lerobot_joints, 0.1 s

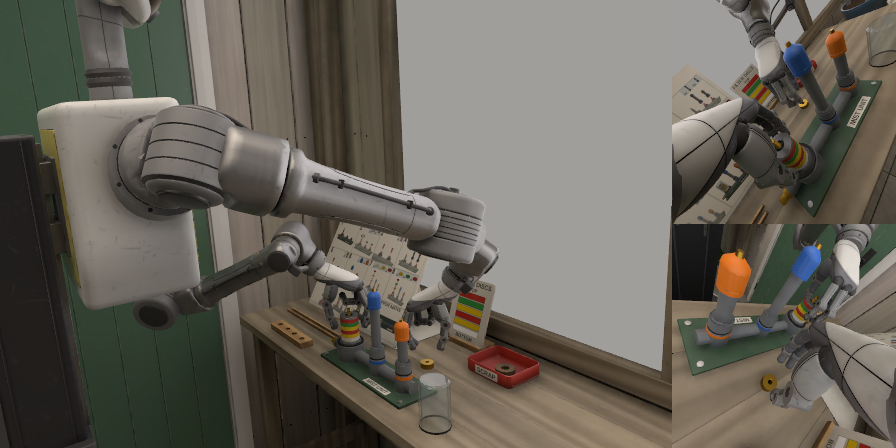R joints 66 24 -75 62 112 -68 -86, 629 -24 56, 0 0 -100, -58 82 0, 42, tips 14 21 134, 26 80 135, 7 80 135, -11 43 71. L joints 9 22 -34 123 13 -77 17, 519 116 93, 5 -2 -100, -87 49 -5, 52, tips 13 -16 134, 26 -85 135, 7 -84 136, -11 -43 71. Torso joints 797. Base. Camera -111 -901 585, 50 84 -21, 85 -53 -7
{"right_j1.pos": 66.1, "right_j2.pos": 23.6, "right_j3.pos": -75.2, "right_j4.pos": 62.0, "right_j5.pos": 112.4, "right_j6.pos": -68.5, "right_j7.pos": -86.5, "right_grip.pos": 41, "right_thumb_x.pos": 13.8, "right_thumb_y.pos": 21.5, "right_thumb_z.pos": 134.0, "right_index_x.pos": 25.8, "right_index_y.pos": 80.0, "right_index_z.pos": 135.4, "right_middle_x.pos": 6.8, "right_middle_y.pos": 80.0, "right_middle_z.pos": 135.3, "right_ring_x.pos": -10.7, "right_ring_y.pos": 43.4, "right_ring_z.pos": 71.0, "left_j1.pos": 8.7, "left_j2.pos": 21.6, "left_j3.pos": -34.3, "left_j4.pos": 122.9, "left_j5.pos": 13.1, "left_j6.pos": -76.8, "left_j7.pos": 16.7, "left_grip.pos": 50, "left_thumb_x.pos": 13.0, "left_thumb_y.pos": -16.4, "left_thumb_z.pos": 134.2, "left_index_x.pos": 26.0, "left_index_y.pos": -84.6, "left_index_z.pos": 135.3, "left_middle_x.pos": 7.0, "left_middle_y.pos": -84.3, "left_middle_z.pos": 135.6, "left_ring_x.pos": -10.6, "left_ring_y.pos": -43.4, "left_ring_z.pos": 70.7, "t1.pos": 797.1, "forward.pos": 0.0, "left.pos": 0.0, "turn_left.pos": 0.0}

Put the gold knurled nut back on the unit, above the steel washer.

{"right_j1.pos": 66.1, "right_j2.pos": 23.6, "right_j3.pos": -75.2, "right_j4.pos": 62.0, "right_j5.pos": 112.4, "right_j6.pos": -68.5, "right_j7.pos": -86.5, "right_grip.pos": 40, "right_thumb_x.pos": 13.8, "right_thumb_y.pos": 21.8, "right_thumb_z.pos": 133.2, "right_index_x.pos": 25.8, "right_index_y.pos": 80.3, "right_index_z.pos": 135.4, "right_middle_x.pos": 6.8, "right_middle_y.pos": 80.3, "right_middle_z.pos": 135.3, "right_ring_x.pos": -10.7, "right_ring_y.pos": 43.4, "right_ring_z.pos": 71.1, "left_j1.pos": 11.1, "left_j2.pos": 21.9, "left_j3.pos": -33.3, "left_j4.pos": 126.7, "left_j5.pos": 14.9, "left_j6.pos": -82.4, "left_j7.pos": 17.9, "left_grip.pos": 50, "left_thumb_x.pos": 13.4, "left_thumb_y.pos": -16.4, "left_thumb_z.pos": 134.3, "left_index_x.pos": 26.0, "left_index_y.pos": -84.7, "left_index_z.pos": 135.3, "left_middle_x.pos": 7.0, "left_middle_y.pos": -84.4, "left_middle_z.pos": 135.5, "left_ring_x.pos": -10.6, "left_ring_y.pos": -43.3, "left_ring_z.pos": 70.8, "t1.pos": 797.1, "forward.pos": -0.1, "left.pos": 0.1, "turn_left.pos": 0.0}
